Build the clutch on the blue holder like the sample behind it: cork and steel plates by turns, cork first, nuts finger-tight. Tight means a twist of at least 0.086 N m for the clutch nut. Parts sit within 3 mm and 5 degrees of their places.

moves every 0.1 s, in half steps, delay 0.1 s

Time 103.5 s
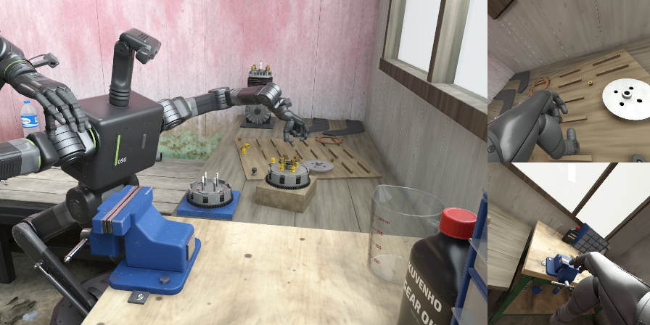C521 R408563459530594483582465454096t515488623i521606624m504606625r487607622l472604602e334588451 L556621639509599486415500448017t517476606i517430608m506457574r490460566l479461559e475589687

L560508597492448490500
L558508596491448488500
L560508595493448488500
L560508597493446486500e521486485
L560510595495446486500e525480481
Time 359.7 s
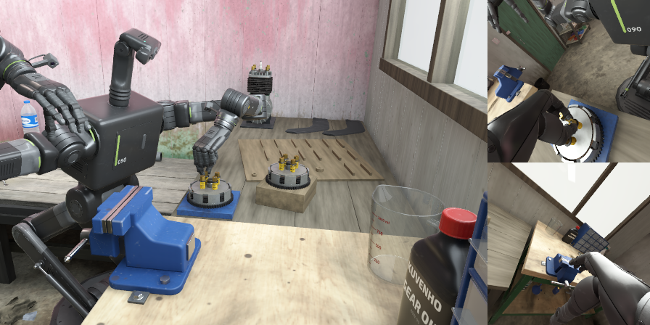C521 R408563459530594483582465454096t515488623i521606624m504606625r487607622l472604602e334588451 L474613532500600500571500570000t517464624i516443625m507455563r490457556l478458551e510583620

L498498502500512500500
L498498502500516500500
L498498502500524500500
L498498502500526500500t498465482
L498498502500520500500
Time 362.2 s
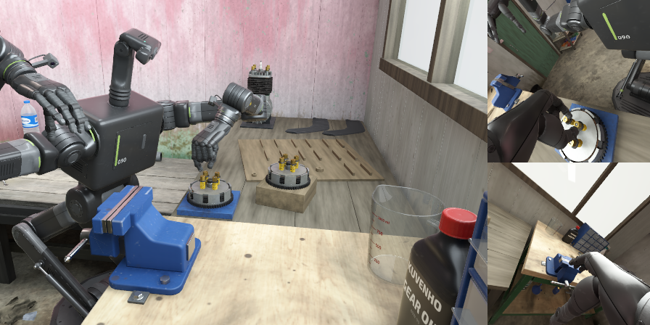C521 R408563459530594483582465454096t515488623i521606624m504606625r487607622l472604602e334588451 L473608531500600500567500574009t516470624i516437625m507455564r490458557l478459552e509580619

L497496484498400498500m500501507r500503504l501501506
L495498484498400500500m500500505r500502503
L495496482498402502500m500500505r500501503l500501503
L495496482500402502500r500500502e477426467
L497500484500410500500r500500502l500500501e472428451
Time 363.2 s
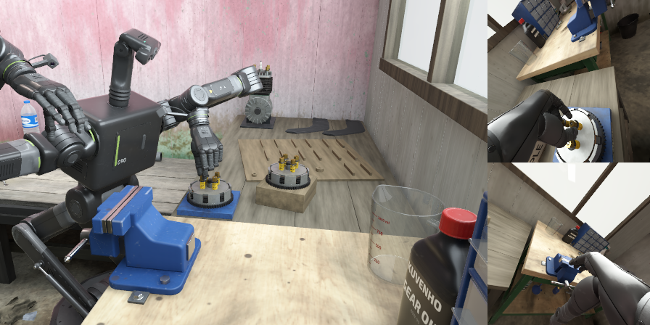C521 R408563459530594483582465454096t515488623i521606624m504606625r487607622l472604602e334588451 L472612523500600500453500588008t515470625i516437625m507457574r490460566l478461559e503559613

L521498483
L536498504
L535498530
L516498545t494494498
L488498543t494492498e497492528
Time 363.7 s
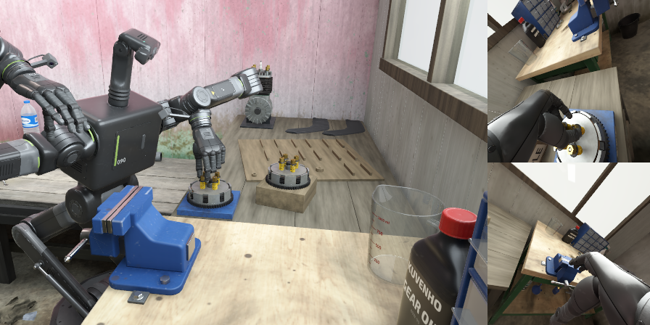C521 R407563459530594483582465454096t515488623i521606624m504606625r487607622l472604602e334587451 L476612523500600500453500588011t517473625i516437625m507457574r490460566l478461559e504561616

L459498518t498498499
L452500494
L467500469t499509503i500501500
L492500460t501504501i501507499
L525498473
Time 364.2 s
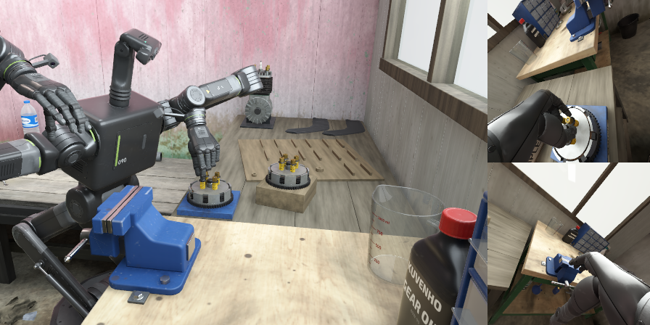C521 R408563459530594483582465454096t515488623i521606624m504606625r487607622l472604602e334588451 L469612523500600500453500588008t514469624i515435626m507457574r490460566l478461559e502558610

L544498494t501500500i500501500
L535498522
L520498537i500499500
L499498526t491494499e499494518
L482498505e491486488
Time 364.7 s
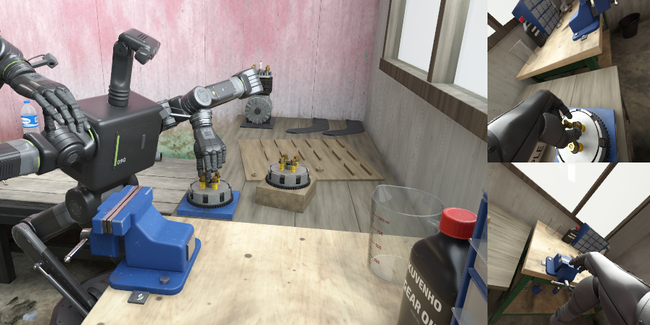C521 R408563459530594483582465454096t515488623i521606624m504606625r487607622l472604602e334587451 L475612524500600499453500588009t516471625i516437625m507457574r490460566l478461559e504560616

L480498495t499499500
hold
Lt501501500
L500498504
hold
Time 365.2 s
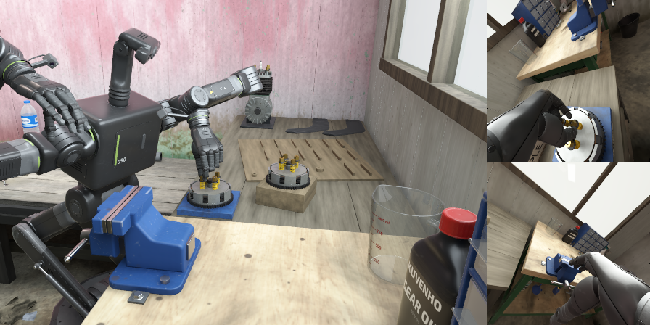C521 R408563459530594483582465454096t515488623i521606624m504606625r487607622l472604602e334588451 L472612524500600500453500588007t514469624i516437625m507457574r490460566l478461559e503559614

hold
L498500502500532500500
L498500502500560500500
L500500502500552500500
hold
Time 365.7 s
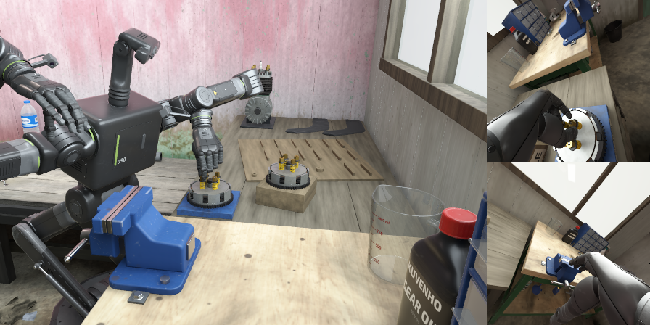C521 R408563459530594483582465454096t515488623i521606624m504606625r487607622l472604602e334587451 L472613524500600500476500597008t515470624i516437625m507457574r490460566l478461559e505564618

hold
L498498502
hold
hold
hold
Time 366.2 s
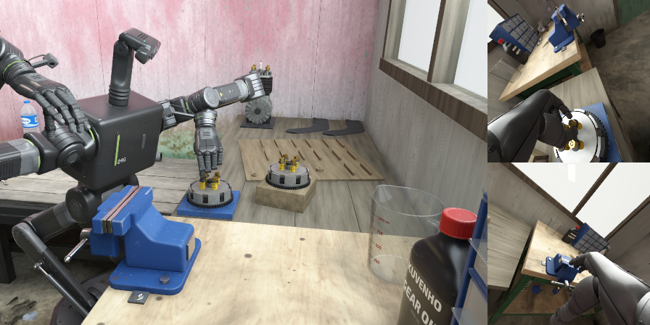C521 R408563459530594483582465454096t515488623i521606624m504606625r487607622l472604602e334588451 L472612524500600500480500598008t515470624i516437625m507457574r490460566l478461559e505565618

L500500504
hold
L500498504
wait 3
L500498502500502500500t500495500i500504500
hold
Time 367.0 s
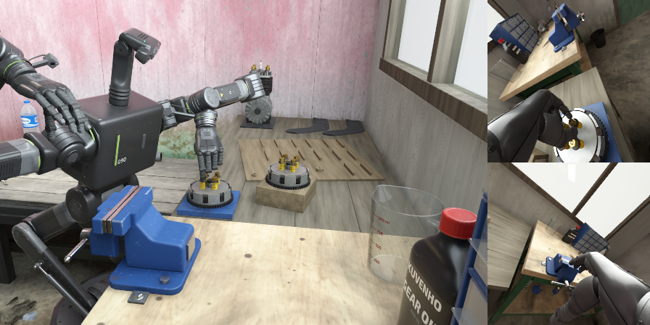C521 R408563459530594483582465454096t515488623i521606624m504606625r487607622l472604602e334588451 L472613524500600500481500598007t515469624i516437625m507457574r490460566l478461559e505565618

Lt500495500i500505500
Lt500495500i501505500
L498498502500502500500t501493498i501506498
L498498502500506500500t502479492i503520492m500500498r500500498l501500498
L498498502498510500500t504467483i506532482m500500497r500500497
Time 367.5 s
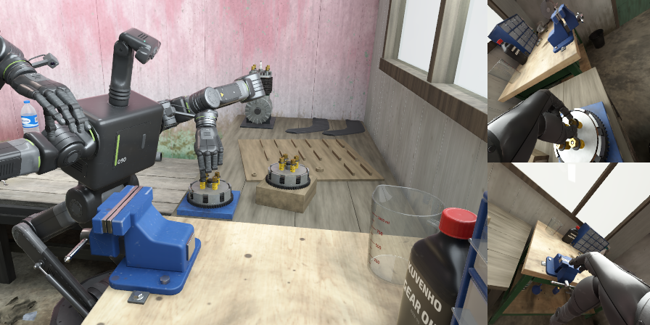C521 R408563459530594483582465454096t515488623i521606624m504606625r487607622l472604602e334588451 L472613524500600500483500599000t515464624i516442625m507457574r490460565l478461559e506565618

L500498502498514500500t505464480i508535479m500500497r500500497l501500497
L500498502500522500500t505463480i508535479m500500497r500500497
L500496502500528500500m500500497r500500497l501500498
L500496502500532500500m500500497r500500497l501500498
L500496502500532500500m500500497r500500497l500500498e504514502
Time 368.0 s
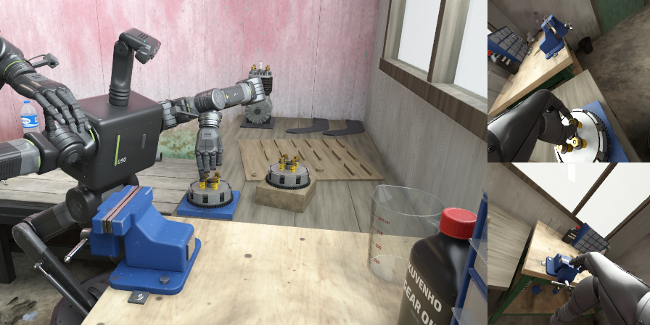C521 R408563459530594483582465454096t515488623i521606624m504606625r487607622l472604602e334588451 L473613524500600500502500600000t516463624i516442625m507456569r490460561l479461555e507569620

L500498502500532500500
L500498502498532500500m500500497r500499497l500500498
L500496502498532500500
L500496502500532500500m500500497l500499498
L500496502500532500500
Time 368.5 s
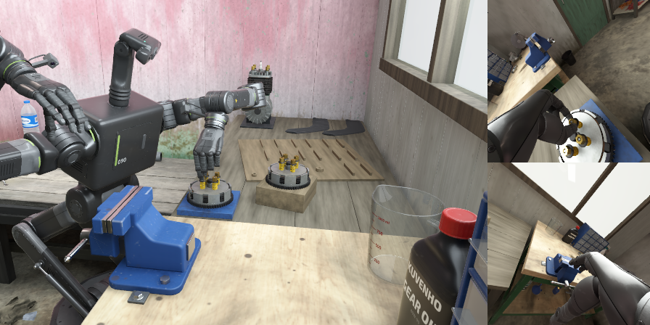C521 R408563459530594483582465454096t515488623i521606624m504606625r487607622l472604602e334588451 L473613524500600500529500596000t518463624i516442625m507456565r491459557l479460552e508574619

L498498502500532500500t502464481m500499498r499499499l500499499
L498498502500532500500
L498498502500532500500
L498496502500532500500t500464481r500498499l500499499e501512484
L498496502500532500500
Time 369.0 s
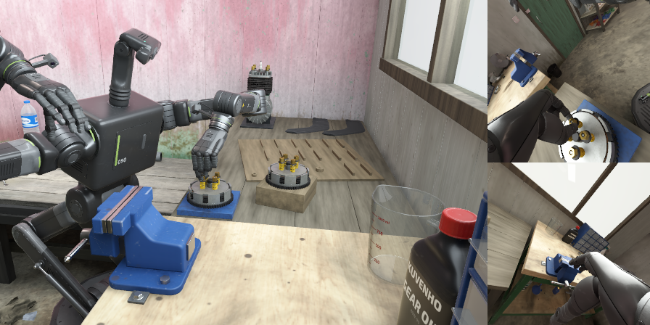C521 R408563459530594483582465454096t515488623i521606624m504606625r487607622l472604602e334588451 L473613523500600500554500584000t518463624i516442625m507455563r490458556l478459551e509579616

L498498502500524500500
L498498504500516500500
L498496504500512500500
L498496504500512500500
L498498502500510500500
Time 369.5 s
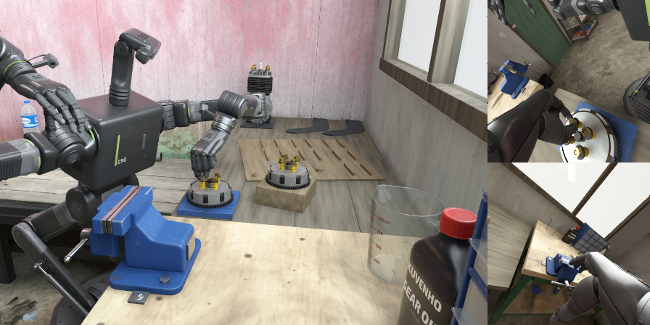C521 R408563459530594483582465454096t515488623i521606624m504606625r487607622l472604602e334588451 L473613523500600500566500575000t518463624i516442625m507455563r490457556l478458551e509581613

L498498502500510500500
L498496504500510500500
L498496504500512500500
L498496502500512500500t499464481i508536479
L498498504500512500500
